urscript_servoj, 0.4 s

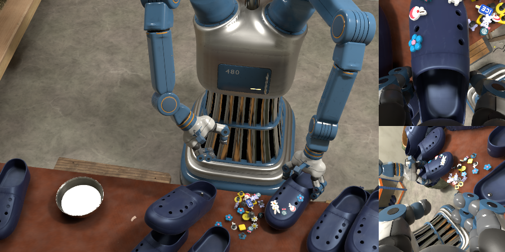R joints 4 57 -6 90 50 42 16, 541 -52 211, 9 71 -70, 46 -65 -60, 32, tips 0 -28 108, 15 27 109, -15 27 109. L joints 15 64 -5 95 -13 2 54, 527 221 60, 28 -16 -95, -50 -87 0, 87, tips 0 54 116, 15 -56 118, -15 -56 118. Torso joints 55. Camera 1666 46 1613, -65 -10 -76, -15 99 -1
servoj([0.0611, 0.9963, -0.1043, 1.5784, 0.8774, 0.7310, 0.2758]) # right
rq_move(183) # right
set_thumb([0.000, -0.028, 0.108]) # right
set_index([0.015, 0.027, 0.109]) # right
set_middle([-0.015, 0.027, 0.109]) # right
servoj([0.2570, 1.1242, -0.0874, 1.6534, -0.2278, 0.0405, 0.9395]) # left
rq_move(61) # left
set_thumb([0.000, 0.054, 0.116]) # left
set_index([0.015, -0.056, 0.118]) # left
set_middle([-0.015, -0.056, 0.118]) # left
set_torso([0.055])

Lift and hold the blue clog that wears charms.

set_index([0.015, 0.027, 0.110]) # right
set_middle([-0.015, 0.027, 0.110]) # right
servoj([0.2566, 1.1233, -0.0877, 1.6543, -0.2276, 0.0395, 0.9395]) # left
rq_move(62) # left
set_thumb([0.000, 0.057, 0.116]) # left
set_middle([-0.015, -0.050, 0.118]) # left
